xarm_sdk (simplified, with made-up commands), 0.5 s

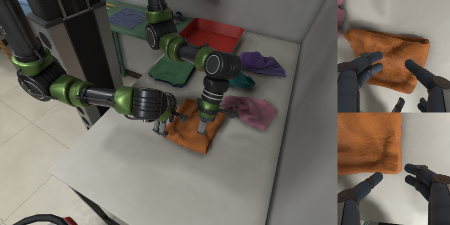R 357 -23 75, -3 14 -99, 15 -98 -15, 38, tips 0 -28 145, 12 27 146, -12 27 146. L 474 54 99, -4 21 -98, 17 -96 -21, 38, tips 0 28 146, 12 -27 146, -12 -27 146. Base. Camera 636 -367 659, -41 51 -76, 78 62 0
right.set_servo_cartesian([357.5, -23.4, 74.8, -171.6, 0.4, 8.7])
right.set_gripper_position(256)
right.move_thumb(0.0, -28.0, 145.1)
right.move_index(11.5, 27.0, 146.5)
right.move_middle(-11.5, 27.0, 146.4)
left.set_servo_cartesian([473.9, 54.4, 98.9, -167.7, 0.2, 9.9])
left.set_gripper_position(256)
left.move_thumb(0.0, 28.3, 145.7)
left.move_index(11.5, -27.1, 146.3)
left.move_middle(-11.5, -26.6, 146.4)
base.move(0.0, 0.0, 0.0)

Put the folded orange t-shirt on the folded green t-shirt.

right.set_servo_cartesian([352.6, -25.8, 74.8, -169.6, 0.6, 8.7])
right.set_gripper_position(255)
right.move_thumb(0.0, -27.6, 145.0)
right.move_index(11.5, 27.2, 146.4)
right.move_middle(-11.5, 27.2, 146.4)
left.set_servo_cartesian([492.2, 6.6, 78.6, -168.5, 0.1, 9.2])
left.set_gripper_position(260)
left.move_thumb(0.0, 28.8, 145.6)
left.move_index(11.5, -26.7, 146.0)
left.move_middle(-11.5, -26.7, 146.6)
base.move(0.2, 0.0, 0.0)
